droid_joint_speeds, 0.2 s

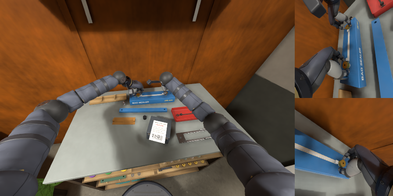R joints 61 14 -51 71 16 -85 40, 707 -137 72, 3 -20 -98, 99 -11 5, 18, tips 14 24 124, 15 70 126, 7 45 69, -9 40 61, -22 40 56. L joints 75 26 -77 72 76 -50 -17, 683 69 73, 19 6 -98, -54 84 -5, 17, tips 16 -24 124, 15 -69 126, 7 -43 68, -9 -40 60, -22 -40 54. Torso joints 630. Base. Head 0 43. Camera 134 1 547, 73 0 -68, 0 -100 0

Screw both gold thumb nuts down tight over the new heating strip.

[-0.10, 0.43, 0.09, 0.32, 0.84, 0.74, -1.29, 0.81, 0.004, -0.005, 0.000, 0.000, 0.000, 0.000, 0.004, -0.004, 0.003, -0.005, 0.004, 0.006, 0.000, 0.000, 0.000, -0.25, -0.14, 0.31, 0.39, -1.67, -0.58, 2.17, 0.82, 0.000, 0.000, 0.000, 0.000, 0.000, 0.000, 0.000, 0.000, -0.007, 0.000, 0.000, 0.000, 0.001, -0.003, 0.008, -0.004, 0.000, 0.000, 0.00, 0.00, 0.00]
